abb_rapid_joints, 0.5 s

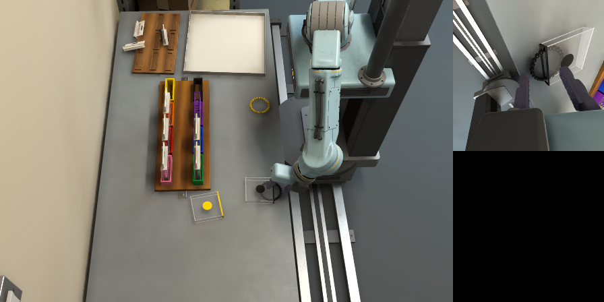R joints -71 54 13 85 -61 56 9, 251 578 23, 38 -2 -93, 92 -3 38, 46. Torso joints 493. Base. Camera 440 1237 1281, -2 -53 -85, -100 3 0
MoveAbsJ [-70.7,54.1,13.0,84.9,-61.1,56.2,8.9], vmax, fine, tool0;
g_MoveTo 46.4;
Set_torso [493.4];
Set_base [0.0,0.0,0.0];

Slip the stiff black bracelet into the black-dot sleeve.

MoveAbsJ [-68.7,55.3,12.3,83.6,-61.3,55.0,7.3], vmax, fine, tool0;
Set_base [0.0,0.1,0.0];
